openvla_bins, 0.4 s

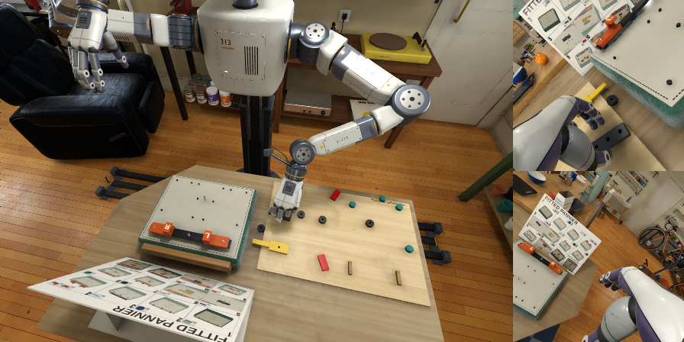R -368 -244 609, 1 62 78, -21 77 -61, 96, tips 15 -12 123, 21 106 124, 4 106 125, -13 107 122, -28 104 102. L 84 134 821, 1 62 78, 40 -72 57, 38, tips 15 -20 124, 24 -73 125, 6 -74 125, -9 -40 66, -21 -39 60. Base. Camera 772, -1 -62 -78

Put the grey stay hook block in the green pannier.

128 128 128 128 128 128 255 128 128 128 128 128 128 128 128 128 128 128 128 128 128 128 128 138 141 129 127 126 49 128 118 128 128 137 128 128 137 128 127 128 128 128 129 128 128 128 128
